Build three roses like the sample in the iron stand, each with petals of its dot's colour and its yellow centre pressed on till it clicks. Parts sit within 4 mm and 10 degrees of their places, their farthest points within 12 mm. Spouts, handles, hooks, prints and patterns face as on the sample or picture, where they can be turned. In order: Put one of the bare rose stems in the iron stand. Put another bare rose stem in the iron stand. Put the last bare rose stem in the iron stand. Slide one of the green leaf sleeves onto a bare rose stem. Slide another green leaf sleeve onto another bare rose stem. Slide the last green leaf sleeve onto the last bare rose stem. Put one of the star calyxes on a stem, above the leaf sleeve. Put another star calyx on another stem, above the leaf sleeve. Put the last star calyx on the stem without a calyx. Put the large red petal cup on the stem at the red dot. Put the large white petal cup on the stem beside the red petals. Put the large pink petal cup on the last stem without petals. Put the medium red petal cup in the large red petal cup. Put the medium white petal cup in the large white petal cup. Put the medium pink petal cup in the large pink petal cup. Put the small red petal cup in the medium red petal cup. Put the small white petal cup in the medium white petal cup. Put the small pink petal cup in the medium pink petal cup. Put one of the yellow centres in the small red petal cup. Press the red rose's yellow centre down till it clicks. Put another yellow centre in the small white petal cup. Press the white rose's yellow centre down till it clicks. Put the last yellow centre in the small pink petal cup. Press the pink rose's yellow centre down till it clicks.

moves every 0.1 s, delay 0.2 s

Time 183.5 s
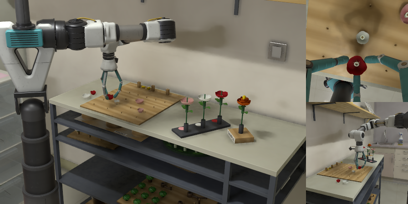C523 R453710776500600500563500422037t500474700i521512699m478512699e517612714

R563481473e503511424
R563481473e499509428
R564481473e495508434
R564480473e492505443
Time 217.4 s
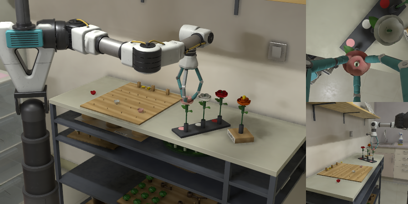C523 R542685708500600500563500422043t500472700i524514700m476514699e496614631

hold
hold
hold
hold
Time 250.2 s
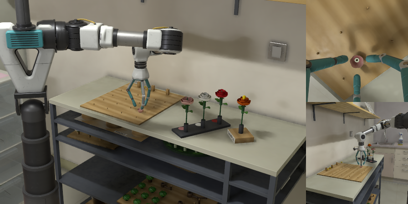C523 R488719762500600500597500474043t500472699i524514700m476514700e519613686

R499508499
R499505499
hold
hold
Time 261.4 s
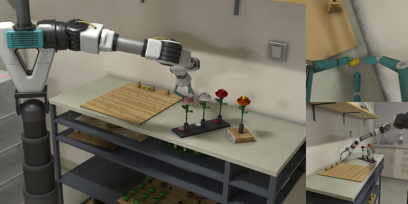C523 R552721806523579557595469504031t500478699i519511699m481511699e518625684

hold
hold
hold
R499501502500501500500t500503500i498499500m502498500
R499504505500502500500t500501500
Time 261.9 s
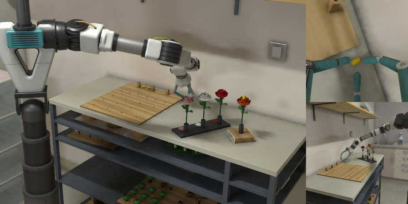C523 R552721805523579557595469504031t500478699i519511699m481511699e517625684

R500508507500503500500t500501500
R500509507500503500500t500501500i499499500m501499500
R500507507i499499500e502493521
R500505505i498499500m502499500e502492520
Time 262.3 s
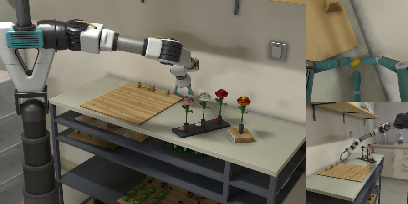C523 R552724807525579556595469501026t500480699i517510699m483509699e518624688

R500503503i500500501m500501500
Ri501500500m500501500
R498499499
R497498498
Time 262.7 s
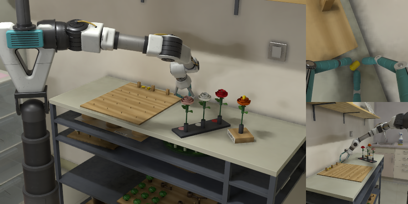C523 R553726809525579556595469501025t500481699i517509699m484510699e518622692

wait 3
Rt500502500i498499500m502498500
Rt500504500i496498500m504497500
Rt500504500i496498500
Rt500504500i496498500m504498500
Ri497499499m503498499
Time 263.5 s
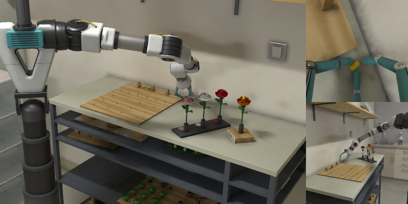C523 R553726809525579556595469501018t500484699i514508699m487508699e518622692

Rt500503499i496498499m504497499
Rt500504499i496498499m505496498
hold
Rm503496499
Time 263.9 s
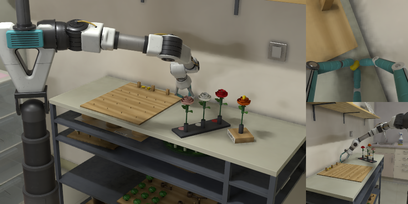C523 R553726809525579556595469501012t500486699i510506699m489507699e518622692

hold
hold
R497495499
R497492499500501501500e501495505
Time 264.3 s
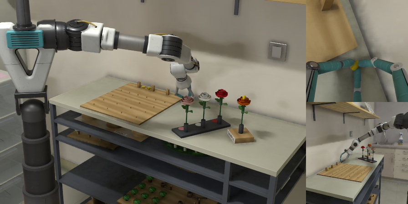C523 R553726809525579556595469501010t500487699i508505698m490507700e518622692

R497491498500507504500e501489507
R497491497501513508500e502485512
R497493496501518512500e501484512
R497495495501520513500e501488512
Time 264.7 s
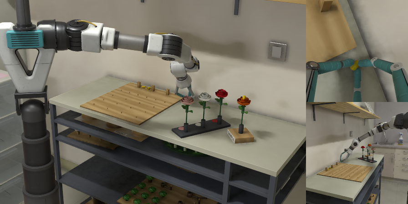C523 R553724808525579555596472497010t500487699i508505698m490507700e519619693

R498496495501521514500
R498497495501521514500
R499497494501521514500
R499497493501520513500
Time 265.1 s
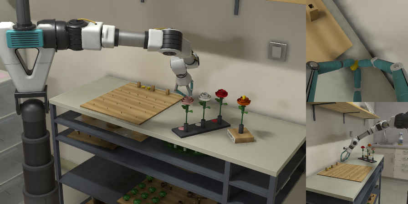C523 R553723807525583550595488472010t500487699i508505698m490507700e519616695

R499497493501520513500
R499497494501520513500
R499497494501521513500
R499497494501521513500
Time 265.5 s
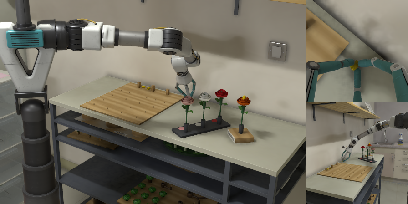C523 R554723805523586546588501453010t500487699i508505698m490507700e519615695

R499498493501521514500m502495499
R500498493501520514500
R500498493501520514500e500505505
R500498494501520513500
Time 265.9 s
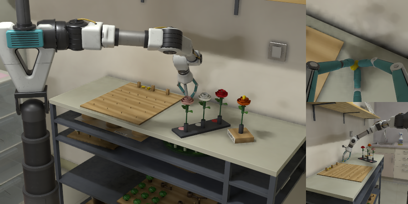C523 R554723803520589541573515433011t500487699i508505698m489507700e519615696

R500498494501521513500
R500498494501521513500
R499498493501520514500
R500498493501520514500
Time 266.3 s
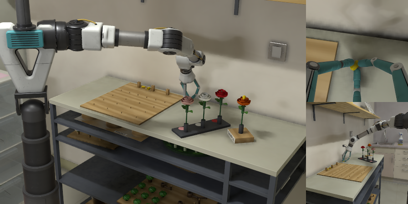C523 R554723801515591538552525418011t500487699i508505698m489507700e519616696

R500498493502520513500
R500498493501521513500
R500498493501521513500
R500498493501520514500
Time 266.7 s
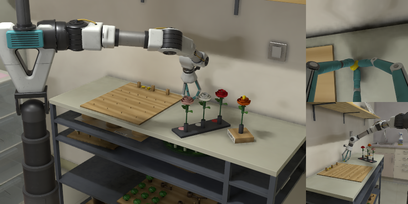C523 R555724799509593536527533409011t500487699i508505698m489507700e519616696

R500499493501520514500
R500499492501520514500
R500499493501521513500
R500499492501521513500
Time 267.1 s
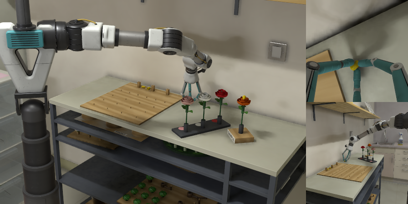C523 R555724797502593536496536407011t500487699i508505698m489507700e519616697

R499499492501520513500e500498505
R499499492502520513500e501498505
R500499492502520513500e500497504
R500499493501521513500e500496506
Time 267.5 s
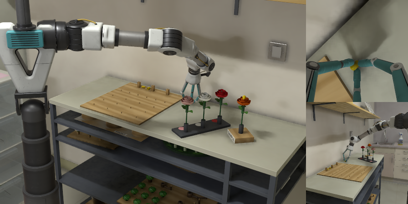C523 R555724795497593537472534410011t500487699i508505698m489507700e519615696

R500499493501521514500m504495498e500497507
R499500493501520514500e500498507
R499500493501519513500e500499506
R500500492501517511500e500498505
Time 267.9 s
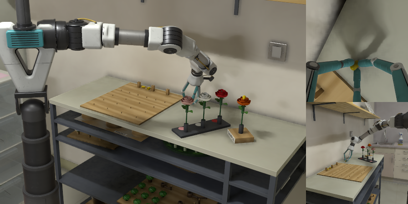C523 R555725793492592539446529421010t500487699i508505698m489507700e519614696

R499501493501512508500e500499506
R499502495500507504500e500499508
R498501497497502500500
R498499498494500498500
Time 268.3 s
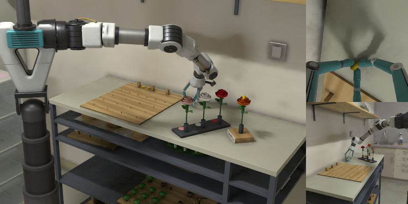C523 R556726791488590542429522433010t500486699i508505698m489507700e519613696

R497498499492500498500
R497498499491500498500
R497498500490500498500
R498498499490500497500
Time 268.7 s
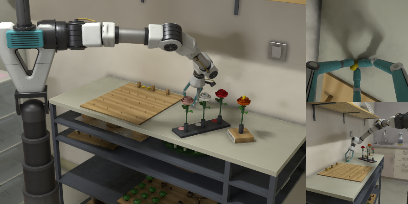C523 R556726790490593535429518432010t500486699i508505698m489506699e519612699

R498499499490500497500
R498499499491500497500
R497499500491500497500
R498498500491500497500
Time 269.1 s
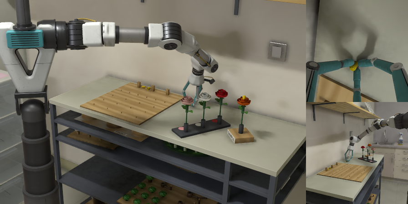C523 R556726790492596526430514430010t500486699i508505698m489506699e518612704

R498499500493500498500
R498499499
hold
hold
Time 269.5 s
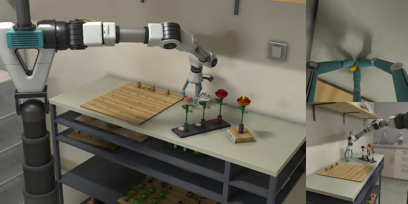C523 R556726790495598518430509429010t500486699i508505698m489506699e518612707

Rt500502499m502497499
Rt500501500m501499500
Rt500499500m499500500
Rt500499500i501501500m499501500
Rt500498500i502501500m498501500
Rt500497500i503502500m498501500
Rt500495500i507504500m495503500
Rt500496500i507504501m495503500
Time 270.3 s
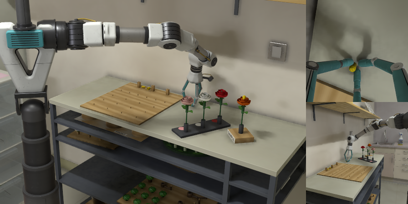C523 R556727789495598517430509429014t500484700i509505698m487508700e518613708

Ri506503501
hold
hold
R497497500498500500500i502501501
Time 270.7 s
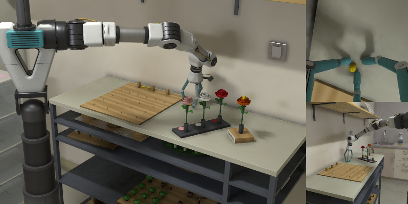C523 R556727789495598517430509429027t500480700i517510699m482511700e518612708

R497496502496500499500
R496496505493500498500
R496496506491500497500
R496495506490500497500
R496495505491500498500
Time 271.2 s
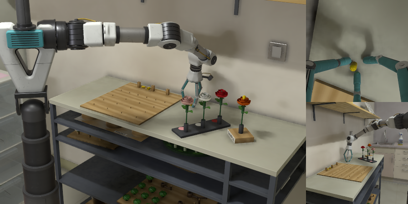C523 R556726790497599512430506428028t500480700i518510700m482511700e517613712

R497495504493500498500
R497496502495500498500
R498497500
hold
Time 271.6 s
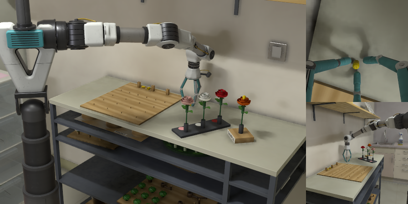C523 R555725792499600502430501428028t500480700i518510700m482511700e516615718

R499498498499500500500
hold
hold
hold
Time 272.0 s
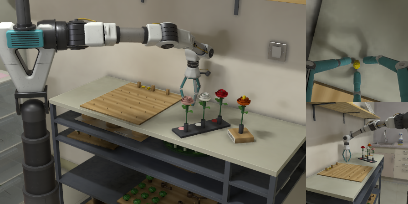C523 R555725792500600500431500428028t500480700i518510700m482511700e515615719

Rt500505500i495497500m504497500
hold
Rt500505500i495497500m504497500
Rt500505500i495497500m505498500
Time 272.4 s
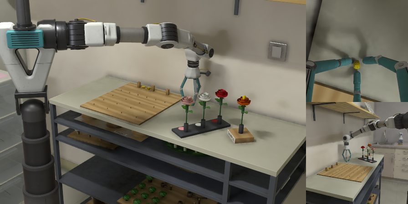C523 R555725792500600500431500428019t500484700i514508700m486508700e515615719

Rt500505500i495497500m505498500
Rt500505500i495497500m505497500
Rt500502499i497498498m502498499
Rt500506497i492495496m508495496
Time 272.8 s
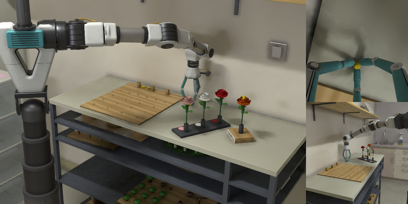C523 R555725792500600500431500428011t500488700i510506701m489507700e515615719

Rt500509497i488493495m511493495
Rt500508497i489494496m511494496
hold
hold
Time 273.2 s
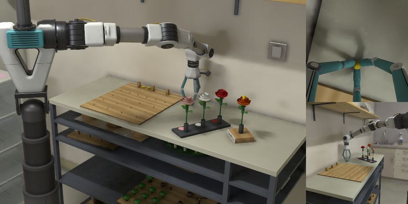C523 R555725792500600500431500428009t500489699i509505699m490506699e515615719

R498491499
R498484498
R500476493
R504470485
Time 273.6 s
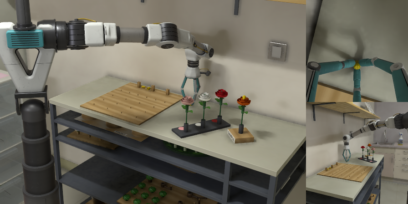C523 R555724792500600500431500428009t500489699i509505699m490506699e516615718

R509462474
R514455464
R517450456
R518448452
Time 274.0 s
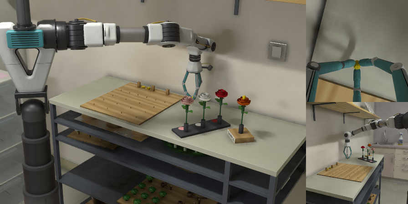C523 R558713786500600500431500428009t500489699i509505699m490506699e518612709

R519449451e503494460
R520451450
R521453449
R521455447
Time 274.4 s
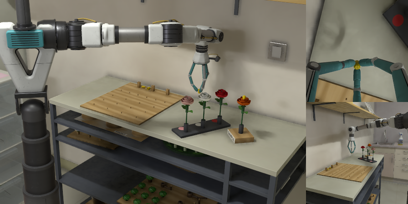C523 R565696770500600500431500428009t500489699i509505699m490506699e519608693

R522458445
R523463443
R524468443e496496475
R523474445e496497479
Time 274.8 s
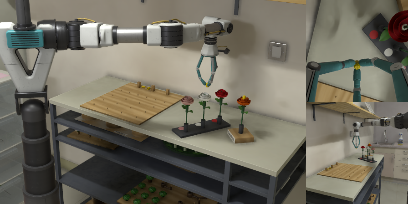C523 R573682752500600500431500428009t500489699i509505699m490506699e518604680

R520480452
R516487460
R510494473
R506501484
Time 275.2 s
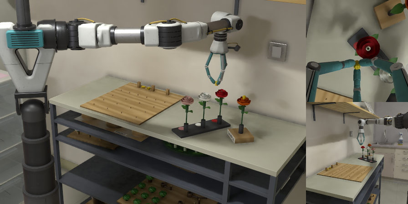C523 R581675735500600500431500428009t500489699i509505699m490506699e516602671

R502504493
hold
hold
hold
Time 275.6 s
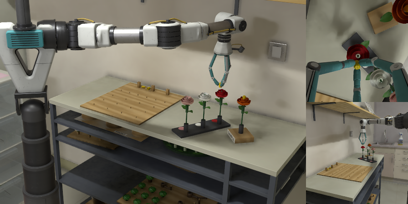C523 R583676731500600500431500428009t500489699i509505699m490506699e516602670

hold
hold
R498499501
R498499502t500507498m512494495
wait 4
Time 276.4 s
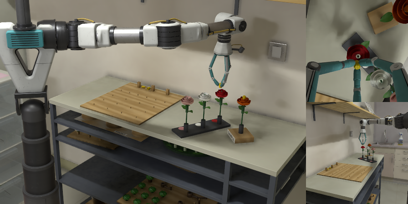C523 R583676732500600500431500428009t500489699i509505699m490506699e516602670

R502502497
R504505495
R504507495
R502507497
R500505500
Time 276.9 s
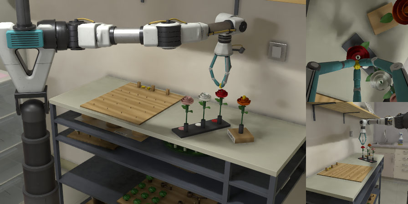C523 R584678730500600500431500428009t500489699i509505699m490506699e516603670

R499505500
R498504501
R498504500
hold
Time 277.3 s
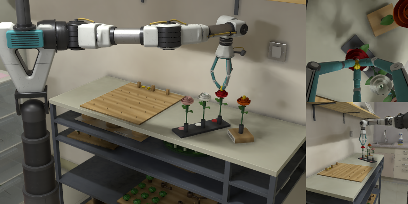C523 R585680730500600500431500428009t500489699i509505699m490506699e516604670

hold
hold
R498499500
hold
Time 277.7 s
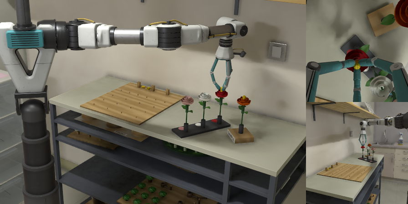C523 R585681730500600500431500428009t500489699i509505699m490506699e516604670

hold
Rt500503499i494497498m505497498
Rt500499500i500500501m500500501
Ri501500500m499500500
Rt500499500i501501500m499501500
Rt500498500i502501499m499501499
Rt500497500m498501500
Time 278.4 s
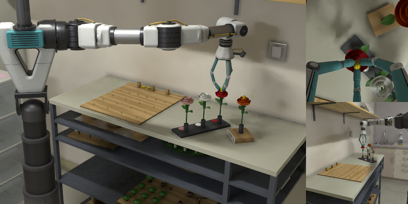C523 R585681730500600500431500428012t500488699i511506700m488507700e516604670

Rt500498500i503502500
Rt500499500
R498496501
R498492501
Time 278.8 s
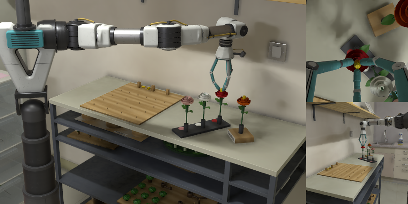C523 R585681730500600500431500428017t500485699i513507699m487508699e516604670

R497490501
R497492500t500499500
hold
hold
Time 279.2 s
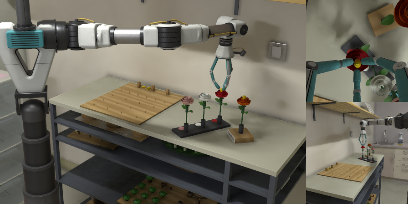C523 R585679730500600500431500428018t500485699i514508700m487508700e516603670

hold
hold
hold
Ri499499500m501499500
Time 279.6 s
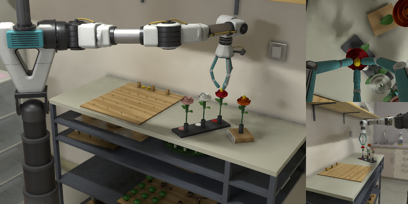C523 R585678730500600500431500428019t500484699i514508700m487508700e516603670

Rt500504500i495497500m504497500
hold
R498498500t500504500i495497500m505498500
Rt500504500m503499500
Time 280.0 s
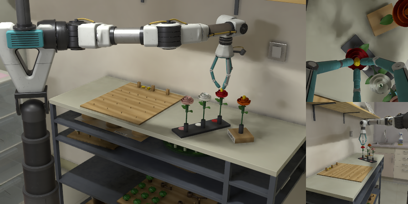C523 R585678730500600500431500428011t500487699i510506700m490506700e516603670

Rt500502500i497498499m503498499
Rt500509497i487493495m512493495
Rt500502500i499500500m500499500
R498499500t500503499i495498498m505498498
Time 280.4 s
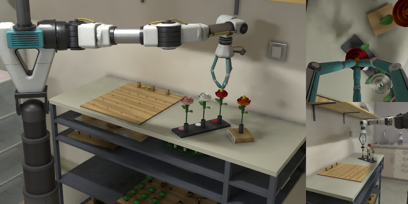C523 R585678730500600500431500428000t500492698i505502698m495502698e516603670

R498500500t500499501i502502501m498502501
R498502500
R498504500
R498505500
R498505500
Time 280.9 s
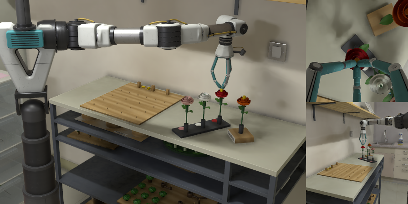C523 R585679730500600500431500428003t500492699i507504699m493504699e516603670

R499506500
R500507501i501500500
R500508501
hold
